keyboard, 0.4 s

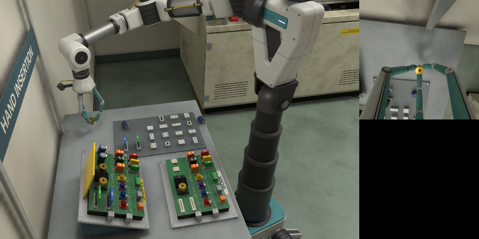R -368 824 1069, 0 100 0, 23 0 97, 20, tips 0 -14 200, 15 9 201, -14 9 201. Base. Camera 892, 0 61 79, 100 1 0

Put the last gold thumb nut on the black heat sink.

> d49 r10 s40 q23 x15
